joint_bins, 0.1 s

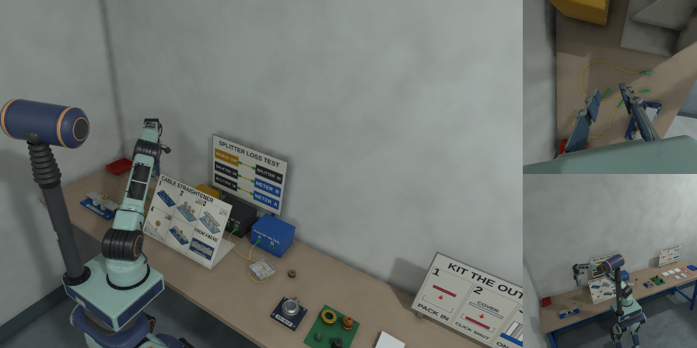R joints -27 53 22 52 -17 78 -71, 545 395 986, -1 1 -100, -90 -44 1, 44. Torso joints 343. Base. Camera -498 -798 1977, 74 41 -53, 52 -85 8

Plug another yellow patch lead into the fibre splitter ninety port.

124 131 124 127 130 126 148 81 128 128 128 128
